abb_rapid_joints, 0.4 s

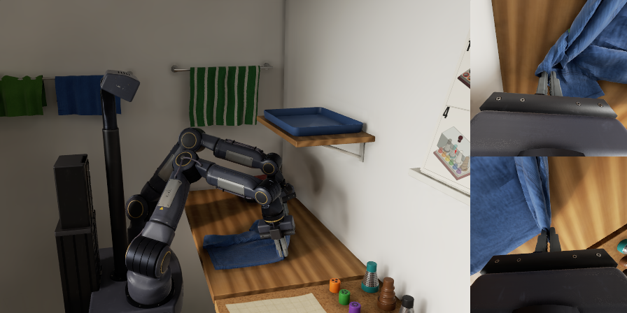R joints 121 -67 76 100 -118 -74 66, 496 -220 38, 26 0 -97, 88 -41 23, 4. L joints -33 44 -7 68 -22 65 -51, 583 7 55, 26 0 -97, -96 -9 -26, 4. Torso joints 360. Base. Camera 52 -1439 729, 22 94 -27, 97 -23 -1
T_ROB_R: MoveAbsJ [120.7,-66.7,75.9,100.2,-118.3,-74.0,66.1], vmax, fine, tool0;
T_ROB_R: g_MoveTo 4.2;
T_ROB_L: MoveAbsJ [-32.5,44.4,-6.9,68.1,-22.0,64.5,-50.5], vmax, fine, tool0;
T_ROB_L: g_MoveTo 4.1;
Set_torso [359.9];
Set_base [0.0,0.0,0.0];

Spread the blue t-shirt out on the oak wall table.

T_ROB_R: MoveAbsJ [120.9,-66.8,76.0,100.1,-118.2,-74.0,66.3], vmax, fine, tool0;
T_ROB_R: g_MoveTo 0.0;
T_ROB_L: MoveAbsJ [-32.4,44.6,-6.8,67.9,-22.0,64.5,-50.7], vmax, fine, tool0;
T_ROB_L: g_MoveTo 1.6;
Set_base [3.4,-0.2,0.0];
